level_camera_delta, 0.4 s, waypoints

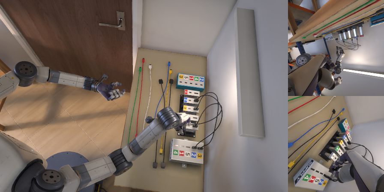R 224 1025 271, 38 80 -46, 32 35 88, 3, tips 12 37 124, 23 53 126, 5 56 125, -10 43 56, -22 42 51. L -75 1011 489, 63 -77 -5, -54 -49 68, 11, tips 15 -29 124, 15 -65 125, 6 -44 74, -10 -40 66, -21 -39 59. Base. Camera 2000, 4 91 40, 100 -4 0

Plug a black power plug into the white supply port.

R518518480524501514497t507527488i497484493m500487494r500500500l500500500 L500500500500500500499t500500500i501500500m500500500r500500499l499500499 B500500500
